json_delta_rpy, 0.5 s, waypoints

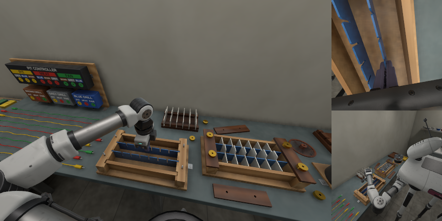R 571 163 919, 0 0 -100, 100 2 0, 2. Base. Camera 254 16 1409, 77 15 -63, 19 -98 0

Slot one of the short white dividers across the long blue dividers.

{"arm": {"position": {"x": -0.1, "y": 0.1, "z": -0.7}, "grip": 0.16}, "base": {"forward": 0.1, "left": -0.2, "turn_left": 0.0}}
